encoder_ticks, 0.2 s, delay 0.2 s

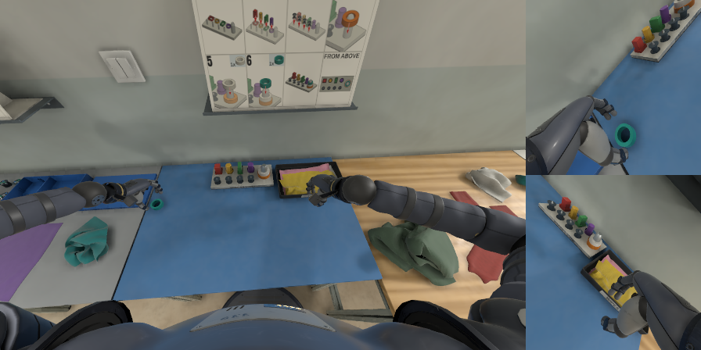R joints 48 60 -74 126 31 -62 57, 453 -189 108, 0 0 -100, 96 28 0, 39, tips 15 20 125, 24 74 126, 6 74 126, -10 40 66, -21 39 59. L joints 74 80 -110 97 70 -18 16, 480 440 49, 0 0 -100, -97 24 0, 63, tips 15 -8 125, 24 -85 126, 6 -86 126, -10 -40 66, -22 -39 59. Torso joints 754. Base. Head 0 52. Camera 125 0 659, 62 0 -79, 0 -100 0
2595,2733,1209,3486,2403,1338,2697,39,15,20,125,24,74,126,6,74,126,-10,40,66,-21,39,59,2886,2960,793,3150,2849,1847,2224,63,15,-8,125,24,-85,126,6,-86,126,-10,-40,66,-22,-39,59,754,0,0,2048,2048,2639

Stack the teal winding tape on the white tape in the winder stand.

2596,2733,1210,3486,2403,1338,2697,39,15,20,125,24,74,126,6,74,125,-10,40,66,-22,39,59,2861,2946,792,3135,2812,1870,2257,63,15,-8,125,24,-86,126,6,-86,126,-10,-40,65,-22,-40,59,754,0,0,2048,2048,2639
